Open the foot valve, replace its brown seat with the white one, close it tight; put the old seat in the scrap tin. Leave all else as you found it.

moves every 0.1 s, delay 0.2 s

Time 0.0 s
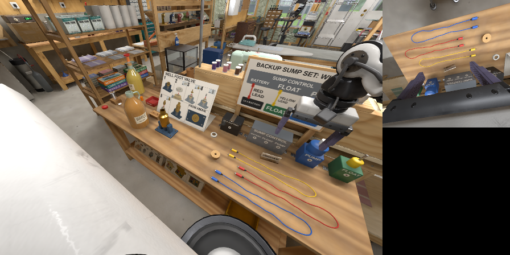C545 R585580314500600501417500556110e591544226

hold
B500501500
B500503500
B501506500
B501510500
B502514500
B502517500
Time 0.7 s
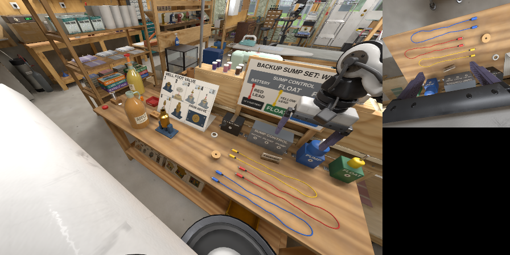C545 R585580315500600501417500556110e590544227

B502520500
B502522500
B503525500
B503528500
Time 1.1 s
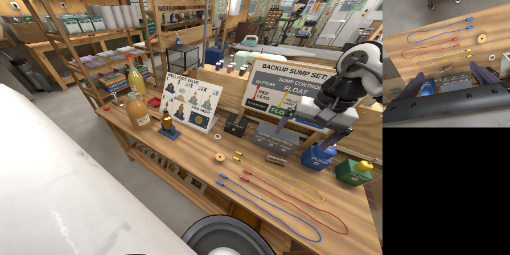C545 R585581315500600501417500556110e590544227

B503531500
B503534500
B504536500
B504538500
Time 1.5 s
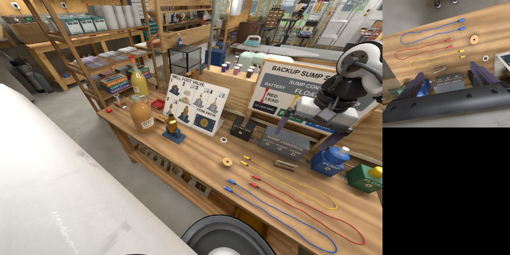C545 R585580315500600501417500556110e589544227

B504539500
B504541500
B505543500
B505544500
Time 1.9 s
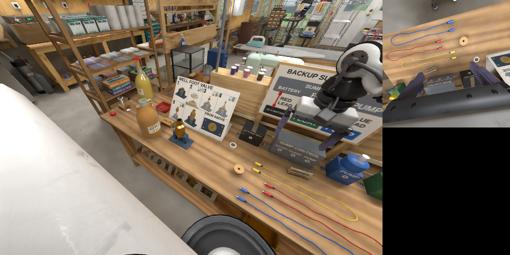C545 R585580315500600501417500556110e589544227

B505545500
B505546500
B505546500
B505546500
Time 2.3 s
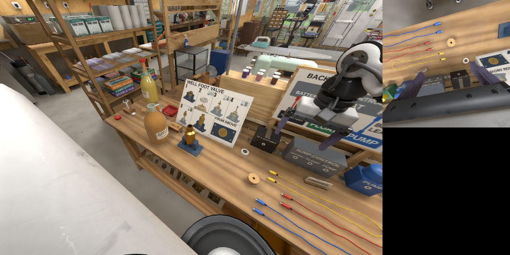C545 R585580315500600501417500556110e589544228

B505547500
B505547500
B504546500
B504545500
